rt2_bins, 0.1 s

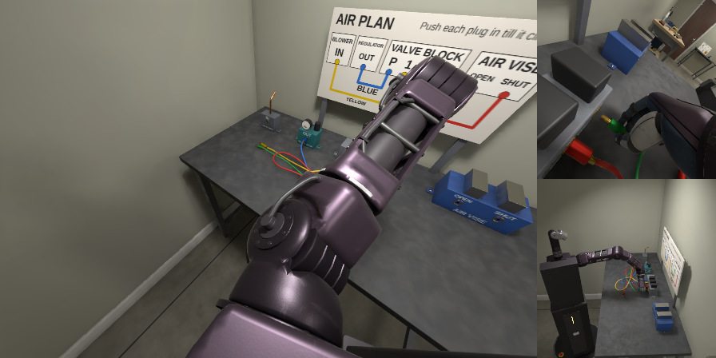R -164 -627 50, 6 -14 -99, -93 34 -11, 9, tips 13 27 104, 20 50 105, 5 47 105, -9 36 47, -19 35 43. Base. Head -71 48. Camera 74 -79 533, 22 -63 -74, -95 -32 0

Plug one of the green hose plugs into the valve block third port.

0 127 126 128 128 128 128 255 128 128 128 128 128 128 128 128 128 128 128 128 128 128 128 128 128 128 128 128
